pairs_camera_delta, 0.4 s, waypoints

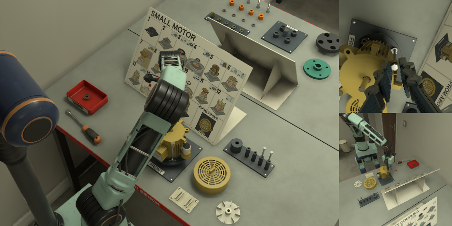R 0 5 1626, 0 62 79, 12 -78 61, 16. Base. Camera 1458, 1 -62 -78

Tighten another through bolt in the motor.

position x=+0 y=+0 z=+0 rotation rx=+0.0 ry=-26.0 rz=-33.1 grip=-16
